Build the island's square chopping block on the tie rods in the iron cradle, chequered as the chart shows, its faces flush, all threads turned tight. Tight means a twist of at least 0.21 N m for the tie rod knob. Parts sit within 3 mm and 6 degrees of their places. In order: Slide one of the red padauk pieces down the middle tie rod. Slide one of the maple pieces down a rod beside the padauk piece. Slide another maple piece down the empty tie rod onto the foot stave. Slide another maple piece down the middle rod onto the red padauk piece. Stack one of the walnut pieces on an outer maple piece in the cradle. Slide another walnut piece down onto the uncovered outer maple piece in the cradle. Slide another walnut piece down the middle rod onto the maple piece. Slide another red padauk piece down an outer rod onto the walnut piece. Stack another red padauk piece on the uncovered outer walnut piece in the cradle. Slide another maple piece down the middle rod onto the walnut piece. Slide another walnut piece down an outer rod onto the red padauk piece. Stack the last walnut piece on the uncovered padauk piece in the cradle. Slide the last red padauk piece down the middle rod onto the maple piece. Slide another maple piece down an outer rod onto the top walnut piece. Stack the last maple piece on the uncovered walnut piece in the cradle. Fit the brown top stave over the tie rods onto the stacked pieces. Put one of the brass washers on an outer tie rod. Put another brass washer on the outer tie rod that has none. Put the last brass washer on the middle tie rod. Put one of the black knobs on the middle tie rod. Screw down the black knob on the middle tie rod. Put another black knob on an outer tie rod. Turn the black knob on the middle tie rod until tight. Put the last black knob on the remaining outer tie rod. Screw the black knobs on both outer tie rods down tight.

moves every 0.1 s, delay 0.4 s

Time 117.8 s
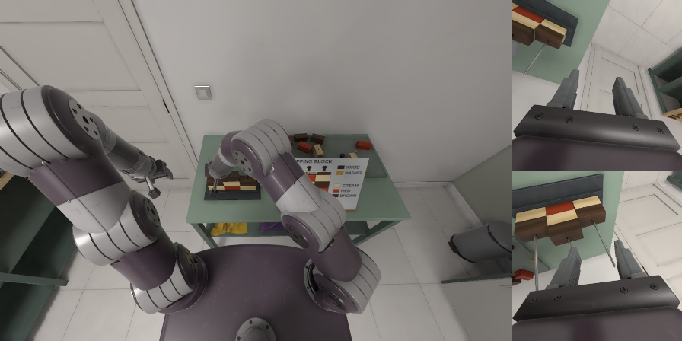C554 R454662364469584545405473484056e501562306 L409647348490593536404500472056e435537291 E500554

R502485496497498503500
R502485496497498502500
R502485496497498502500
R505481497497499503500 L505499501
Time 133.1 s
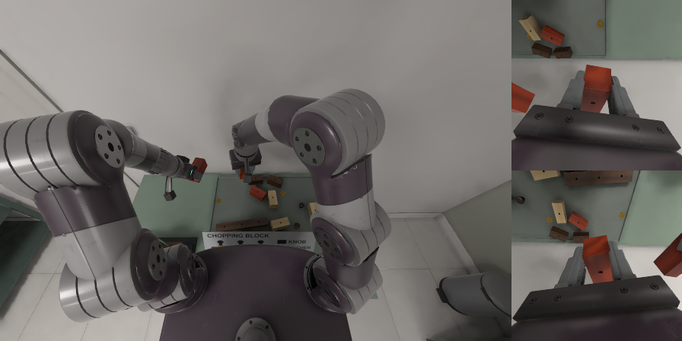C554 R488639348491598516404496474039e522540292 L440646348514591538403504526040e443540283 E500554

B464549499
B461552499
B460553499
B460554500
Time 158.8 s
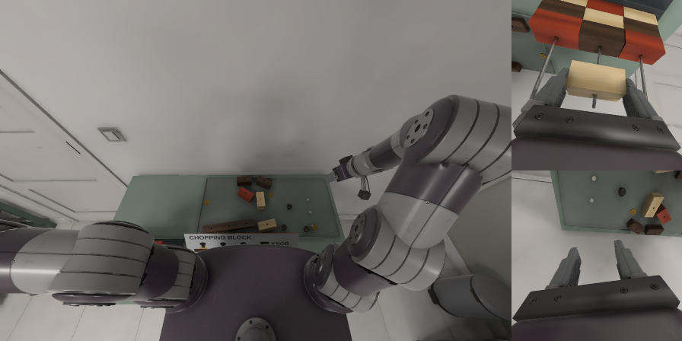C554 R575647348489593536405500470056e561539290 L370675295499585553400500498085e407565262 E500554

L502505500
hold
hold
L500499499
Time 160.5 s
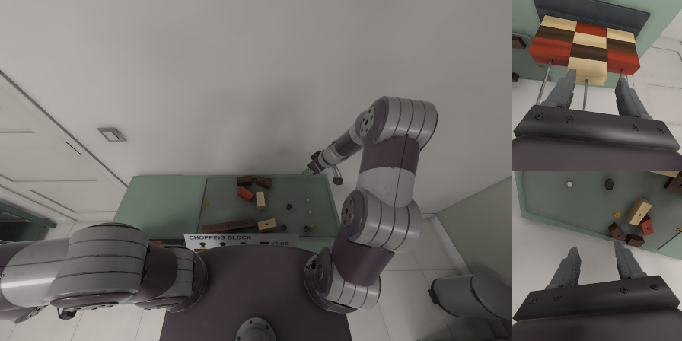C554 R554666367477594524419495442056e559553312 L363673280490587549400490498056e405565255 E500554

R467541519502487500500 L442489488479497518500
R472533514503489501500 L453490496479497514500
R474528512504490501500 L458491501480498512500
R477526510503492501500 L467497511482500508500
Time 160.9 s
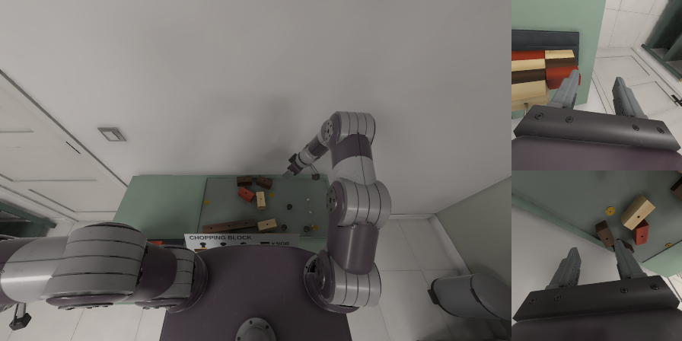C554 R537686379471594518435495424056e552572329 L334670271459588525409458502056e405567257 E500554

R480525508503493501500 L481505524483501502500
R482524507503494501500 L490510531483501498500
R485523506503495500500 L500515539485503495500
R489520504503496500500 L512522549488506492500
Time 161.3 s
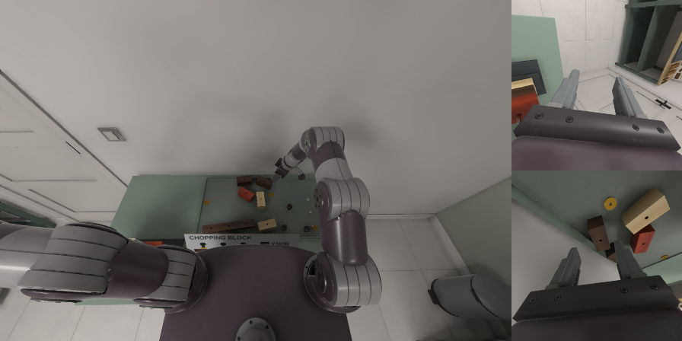C554 R526699385469594515448496415056e545589336 L315667269443582501418444512056e393566264 E500554

R494513502502497501500 L522526555492508490500
R498505500 L529527556494509488500
L533527555496509488500
L536526554498510488500
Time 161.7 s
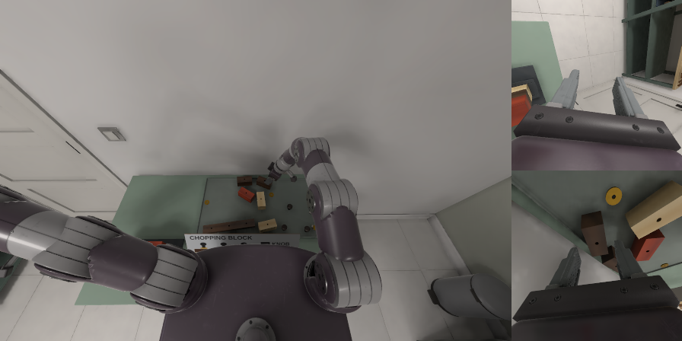C554 R517712388467593515457499410056e540601338 L311673286446582482417452530056e385570279 E500554

L540525552499510488500
L543524549500510488500
L545523548501511488500
L547522547501512489500
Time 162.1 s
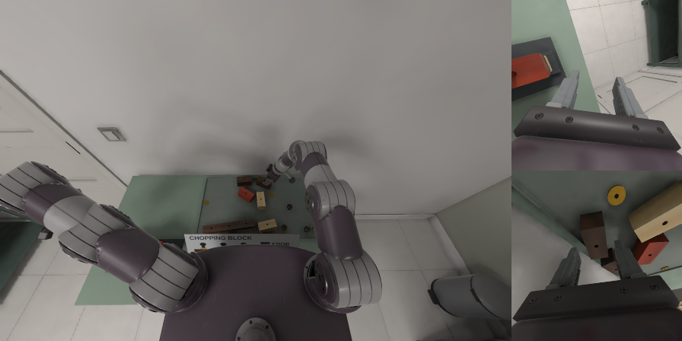C554 R516714389466593515458500409056e539605338 L324685311458589480416470545056e386580296 E500554

L550520545501512489500
L551519543502511489500
L553518541502511489500
L556517540502511489500
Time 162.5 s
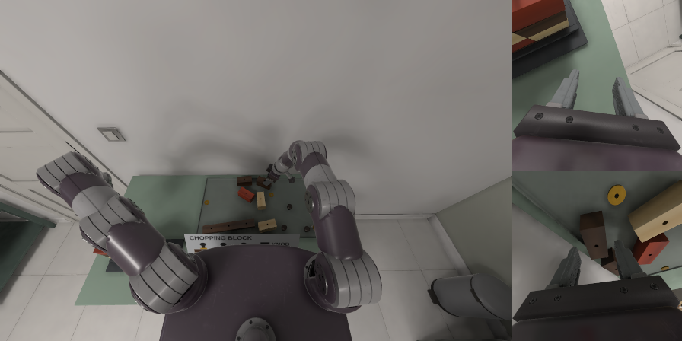C554 R516714389466593515458500409056e539605338 L343696333472595484420486559056e392588309 E500554

L557515538503511489500
L558514535503512489500
L560512533504512490500
L561510532504511490500
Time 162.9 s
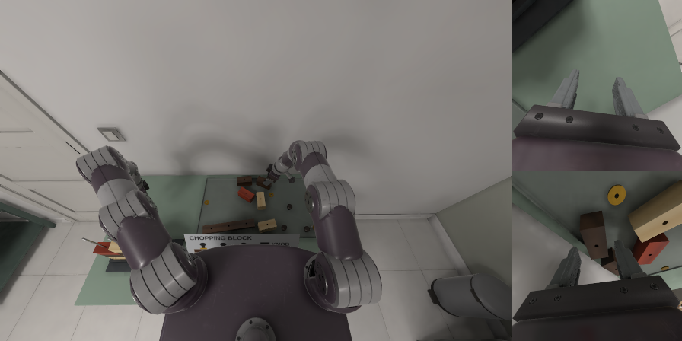C554 R516714389466593516458500409056e539605338 L363704349483598488429497570056e401595321 E500554

L563509530504511490500
L564507528504511490500
L565505526505511490500
L566503524505511490500
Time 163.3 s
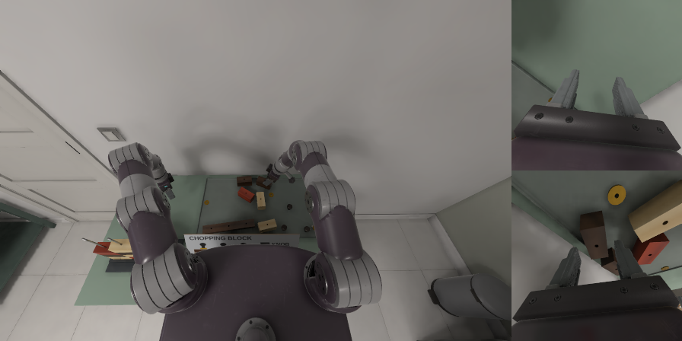C554 R515714389466593515458500409056e539605338 L392712367499600493444505583056e412600329 E500554

L566500522505511491500
L567497520505511491500
L568495518505511490500
R500499499 L568493516506510490500
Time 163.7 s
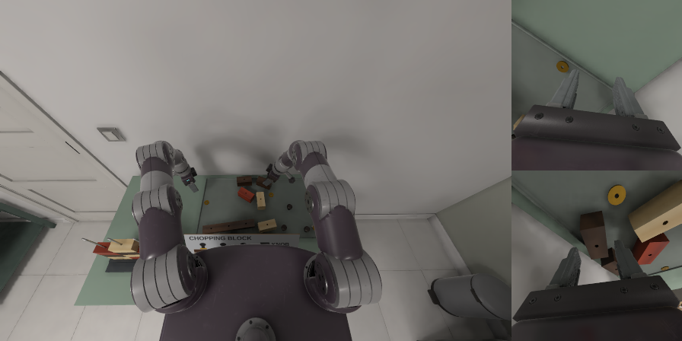C554 R515714388466593515458500409056e539605338 L421715379512599497461508592056e425605336 E500554

L564493514506509491500
L557495512505508492500
L544499508504507493500
L529503505503504495500
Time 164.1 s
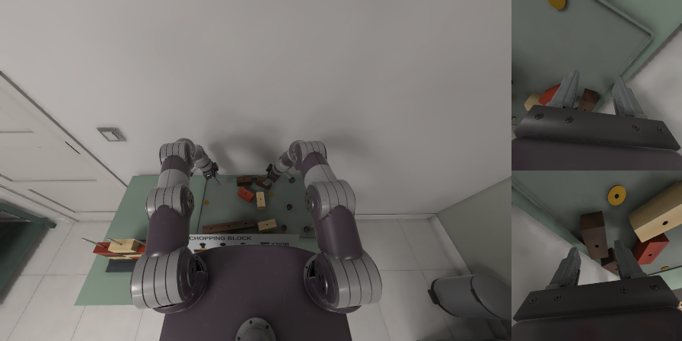C554 R515714388466593515458500409056e539605338 L451714388526597500478506597056e439608339 E500554

L516504503502502497500
hold
hold
hold
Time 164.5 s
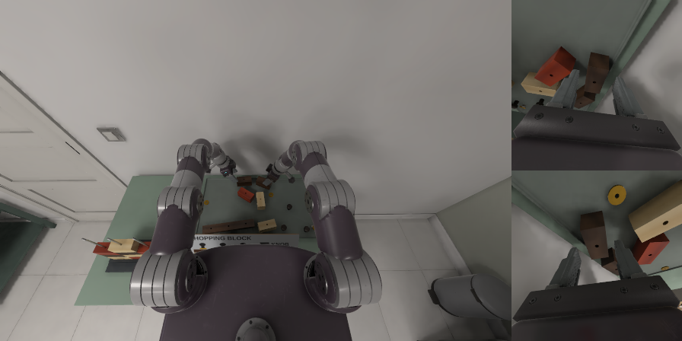C554 R515714389466593515458500409056e538605338 L472713392535594502490502599056e450611340 E500554

hold
hold
hold
R501499499 L499499498
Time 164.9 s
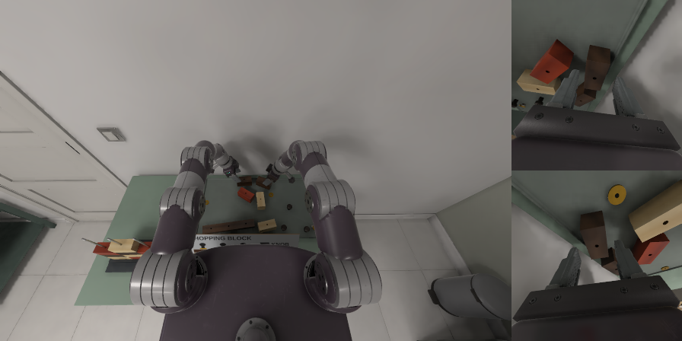C554 R515714389466593515458500409056e538605338 L476715393537593503492501600056e452614340 E500554

hold
R501499498
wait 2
R503508498 L500508498
R506517498 L500518498
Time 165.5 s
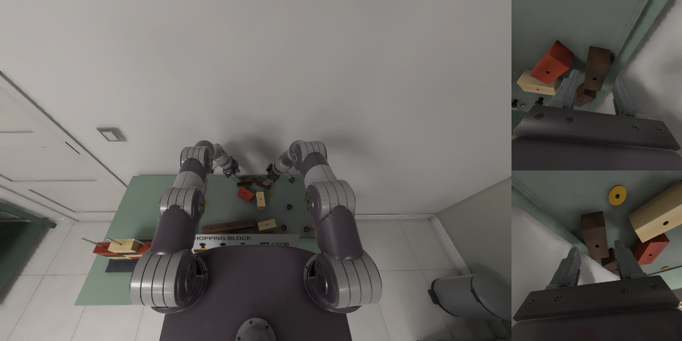C554 R515714389466593515458500409056e538605338 L476715393537593503491500600056e452613340 E500554

R505523499 L501525498
R502525499 L501525499501500500500
R500520498 L500519499
R500511498 L499511499
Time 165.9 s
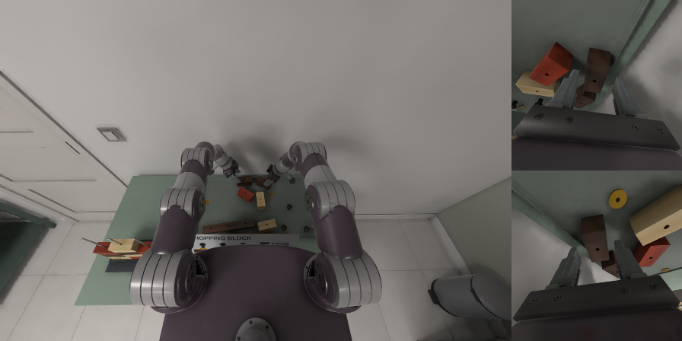C554 R516717388466593515458500409056e539607338 L476717393537593503492501600056e452615340 E500554

R500504498
hold
hold
R500499499500500500460 L501499498500500500460
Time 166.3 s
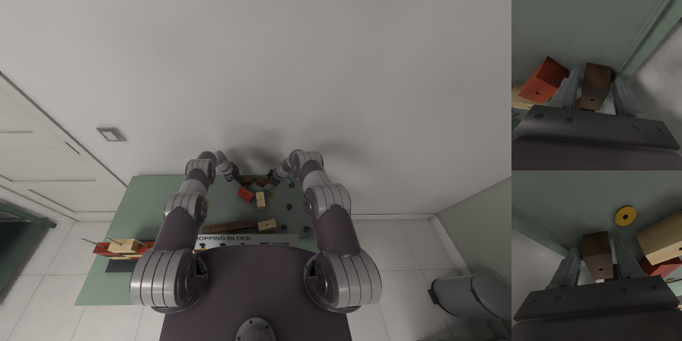C554 R517726388466593515458499409056e540617338 L476727393537593503492500600056e452627338 E500554

R500499499500500500460 L501499498500500500460
R500499498500500500460 L500499499500500500460
R500499498500500500490 L500499499500500500490
R500499498500500500490 L500499498500500500490
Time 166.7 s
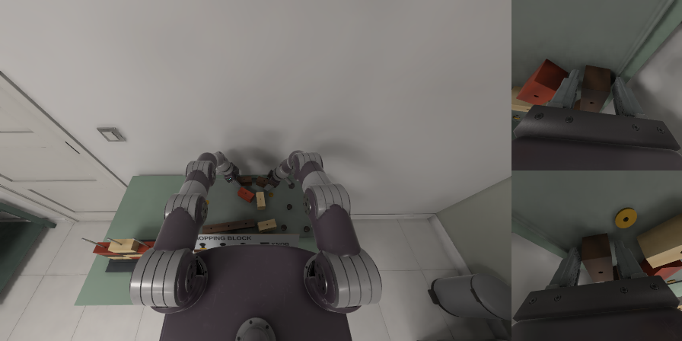C554 R517727388466593515458500409056e540618338 L476728393537593503492500600056e452629338 E500554

R501499499500500500490 L500499498500500500490
hold
hold
R500499498
hold
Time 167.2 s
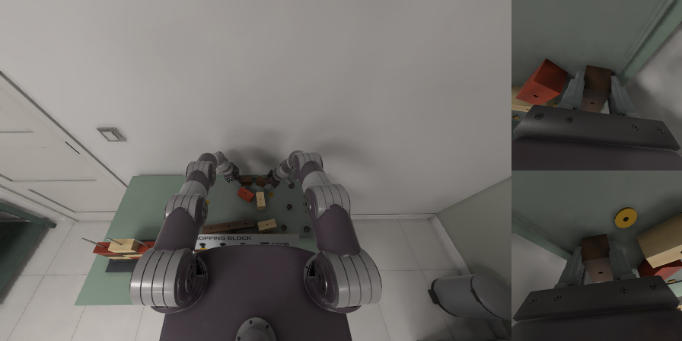C554 R517727388466593515458500409040e540618338 L476728393538593503492500600039e452629338 E500554

hold
R500480499 L500480498
R499460498 L498461496500499500500
R493452492498504498500 L487455488498494500500
R486455483495508496500 L475459477496487501500
R478458477493511495500 L463460469495481501500
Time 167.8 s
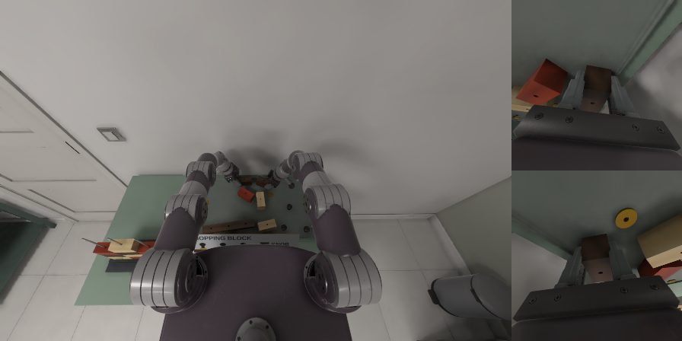C554 R517727388466593516458500409039e540618338 L476728393538593503492500600039e452629338 E500554

R474462473492514495500 L455461464494477501500
R473465472493516495500 L456458465495476501500
R473465471495516495500e485481491 L460452467497477502500e478442481
R474463471497516496500 L465448468498478502500
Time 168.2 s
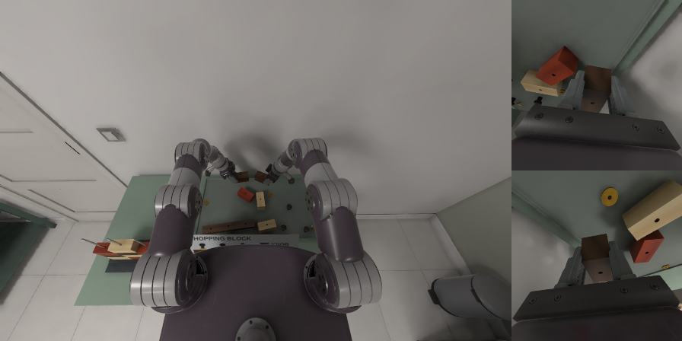C554 R514710385470594515452499412039e536598336 L470712388536593505481502598039e448605339 E500554

R476461470499516497500 L470446467499478501500
R476461470500516498500 L473446465500478500500
R476459471500515499500 L476445464501478500500
R477457471501515500500 L479447461502477499500
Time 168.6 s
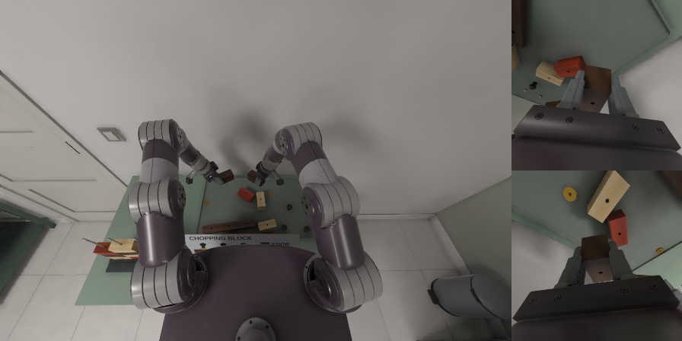C554 R505697375479597511436495424039e526581329 L454696376533594512452506588039e438579332 E500554

R478455470502515501500 L483449459503476499500
R478454469504514502500 L487455459503478499500
R480453470505513503500 L491464462503480499500
R483456473505511504500 L495475471502485499500
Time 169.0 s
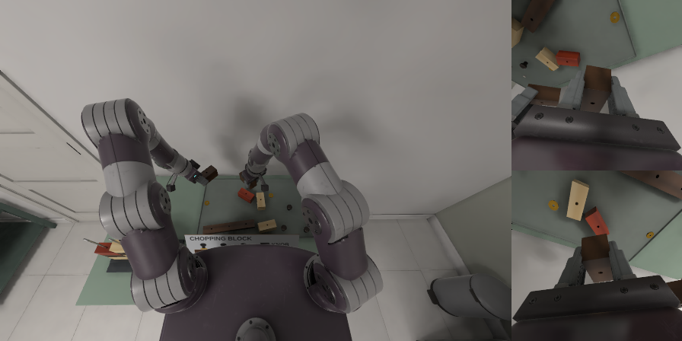C554 R493680361487598515417497444039e518566317 L438671361525594524423505563039e433555315 E500554

R486462477504510504500 L498484481501490499500
R490471484503507503500e504483477 L499492491e505498484
R494481490502504502500e503488485 Le503502493
R496490495501503501500e501495492 L501499500500499500500
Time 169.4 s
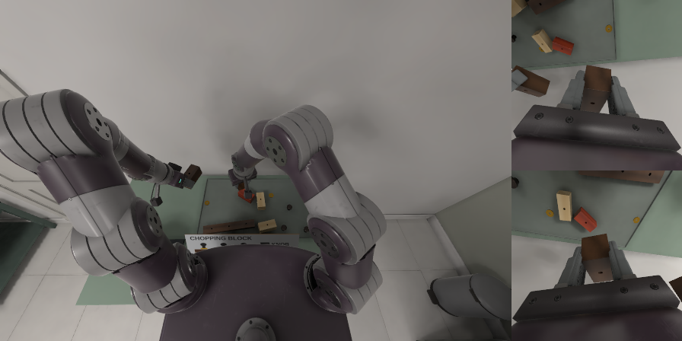C554 R483660349489596524407498463039e516550301 L431652344517592536406503534039e437538291 E500554

Re500499497
hold
hold
hold
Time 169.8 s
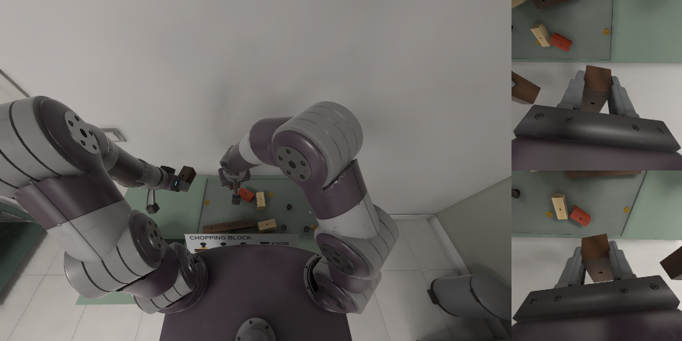C554 R478647342487594531404496473039e518542290 L430647339514591538404504526039e439536284 E500554

L501499499
R502499499
hold
hold
hold
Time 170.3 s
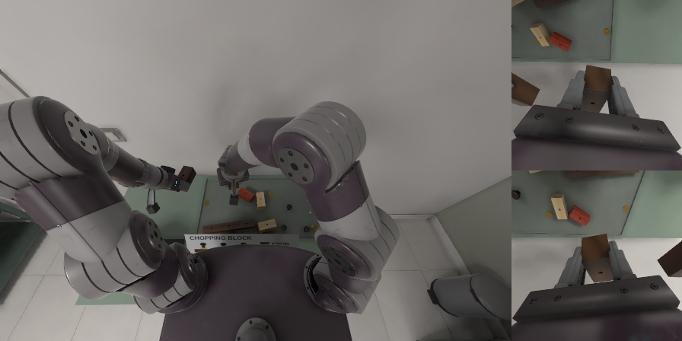C554 R478646342488594531403496474039e518542289 L430647339514591539403504525039e439536283 E500554

B499502500
B496508500
B491516500
B486524500
B481532499
B477540499
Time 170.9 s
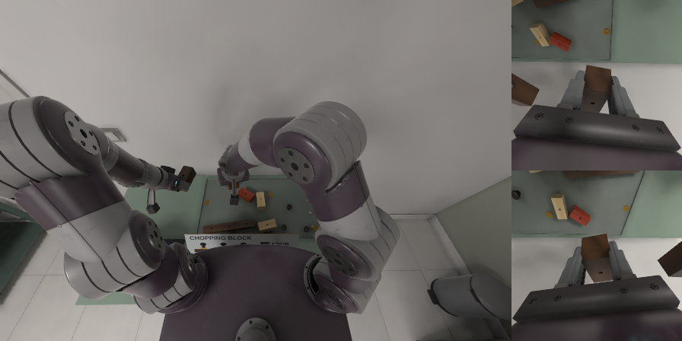C554 R478646342488594531403496474039e518542289 L430647339514591539403504525039e439536283 E500554

B474546500
B471550500
B469554499
R501499499 B467557499
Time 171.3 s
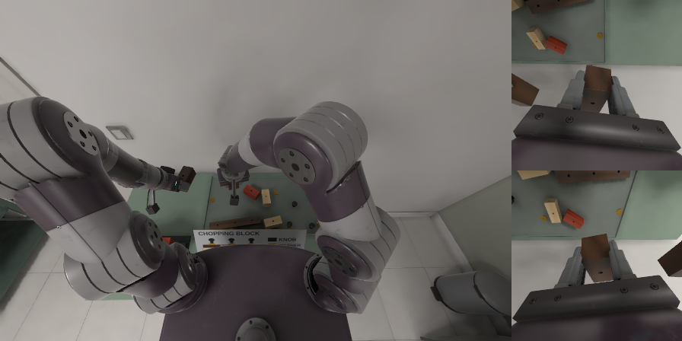C554 R477646341487594531404496474039e517542288 L430647338513591539403504525039e438536282 E500554

B466559499
B467559499
B468557500
B469554500
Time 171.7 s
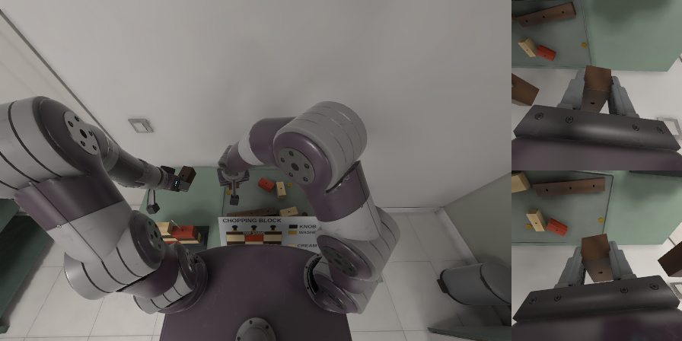C554 R478646341488594531404496474039e518542289 L430647339514591539403504525039e439536283 E500554

B470551499
B473546499
B477540500
B482533500
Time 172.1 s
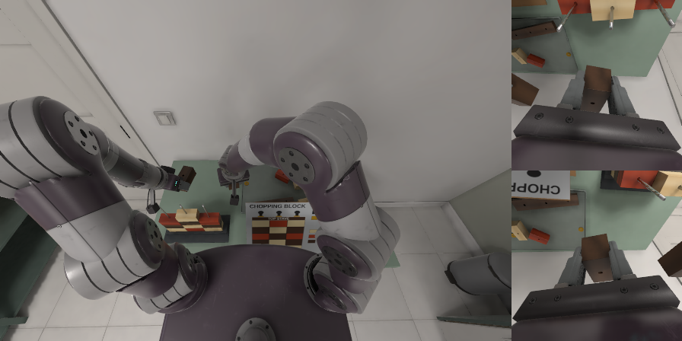C554 R478646342488594531403496474039e516542288 L430647339514591539403504525039e437536282 E500554

B486525500
B490517500
B495509500
hold
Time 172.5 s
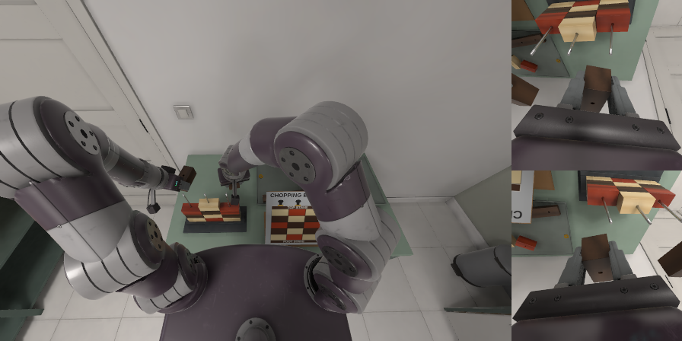C554 R479646342488594531403496474039e517542288 L431647339514591539403504525039e438536283 E500554

hold
hold
hold
hold
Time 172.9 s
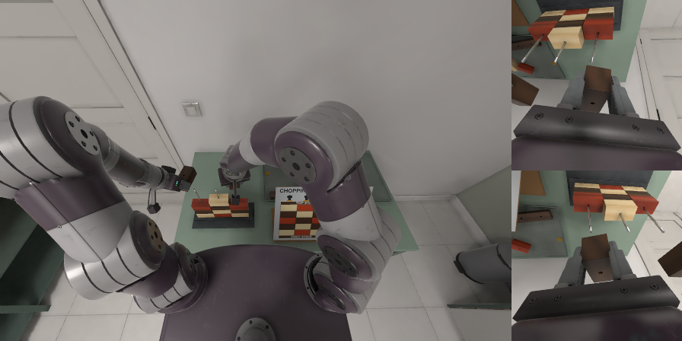C554 R479646342488594531403496474039e520541290 L431647339514591539403504525039e441536284 E500554

hold
hold
hold
hold
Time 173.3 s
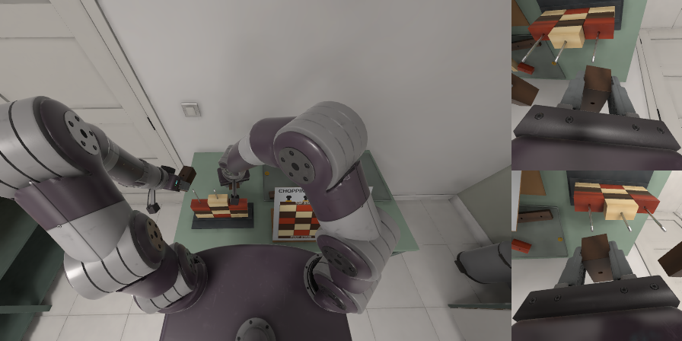C554 R478646341488594531403496474039e518542289 L430647339514591539403504525039e439536283 E500554

hold
hold
hold
hold
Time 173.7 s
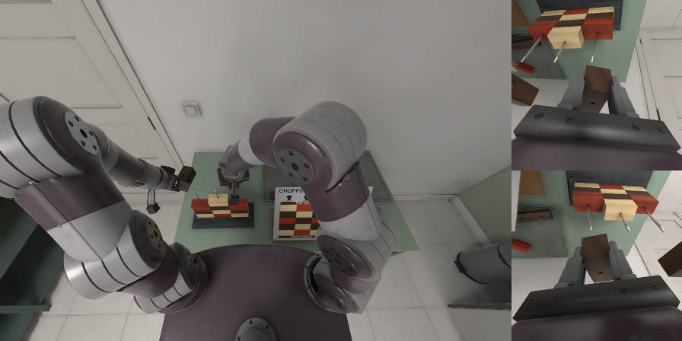C554 R478646342488594531403496474039e518542289 L430647339514591539403504525039e440536284 E500554

hold
R504498496 L505498497
R506498493 L508497495501500499500
R506498492 L508497494
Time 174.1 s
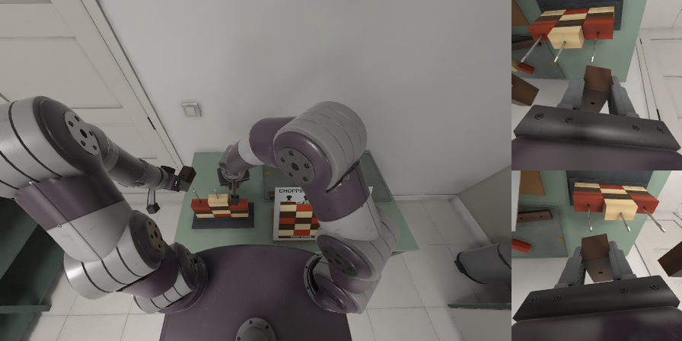C554 R478646342488594531403496474039e518542289 L430647339514591539403504525039e439536284 E500554

R505498494501499500500 L506499494500500500500
L503499496
L502499498
hold
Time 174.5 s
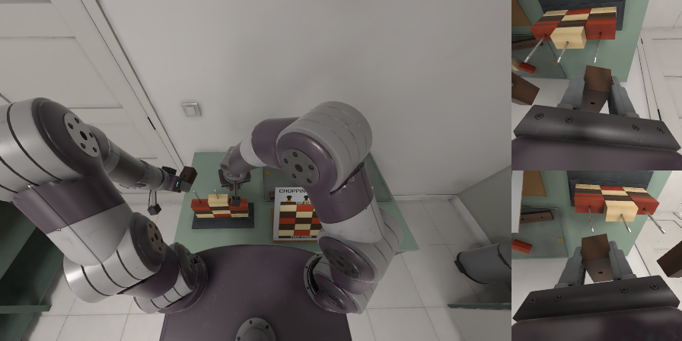C554 R479646340488594531403496474039e519541288 L432647338515591539403505525039e440535282 E500554

R501499499
hold
hold
hold
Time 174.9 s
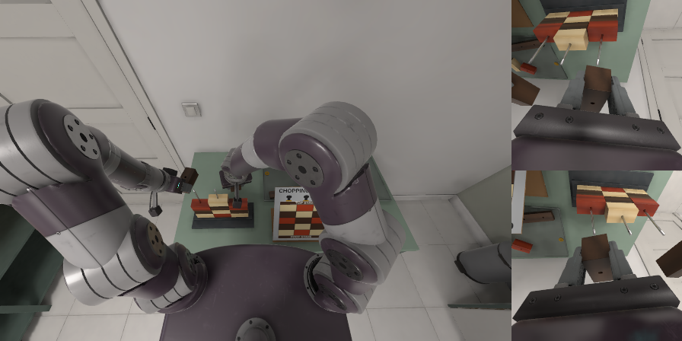C554 R480646339488594531404496473039e520540287 L433647337514591539403504525039e441535282 E500554

L502499499
hold
L502498499
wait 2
R503514499500501501500 L503513499
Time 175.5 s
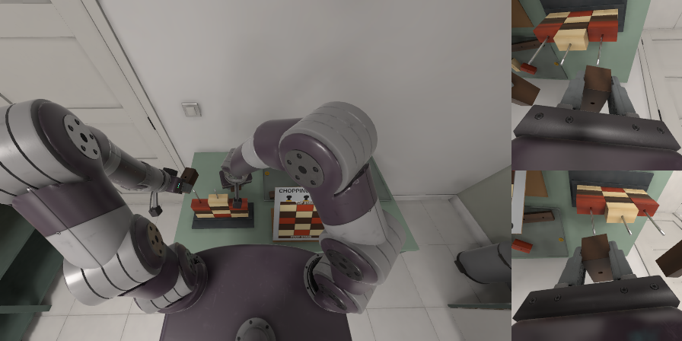C554 R480646339488594531404496473039e520540287 L433647337514591539403505525039e441535282 E500554

R504529498 L504526499
R503527498 L502525499
R502517499 L501516499
R502509498 L501508498
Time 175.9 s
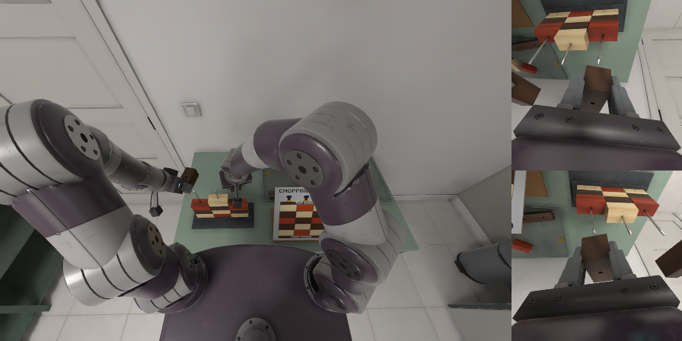C554 R480646339488594531404496473039e520540287 L433647337514591539403504525039e441535281 E500554

R502504498 L501504498
R502503498 L501504498
R501505498 L501505498
R501503499 L501503499
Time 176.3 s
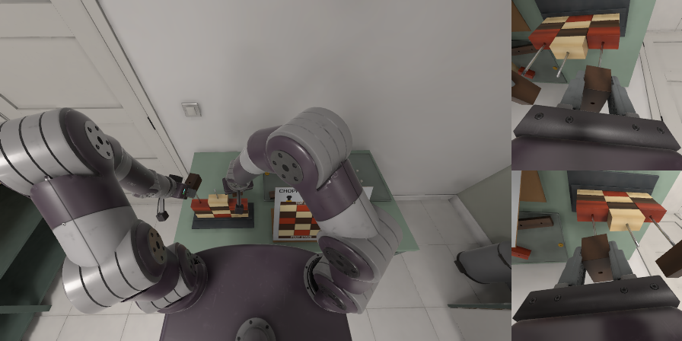C554 R481656339487594531404496474039e516546291 L434656337515591539403505525039e439542287 E500554

R501501499
hold
hold
L501495499498499501500
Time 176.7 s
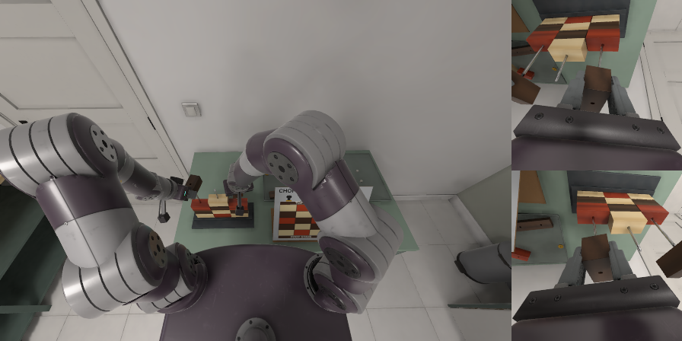C554 R481659339487594532403495474039e515547293 L434659337515591539403504525039e438544288 E500554

L501489499
L501490499
L501495499
hold
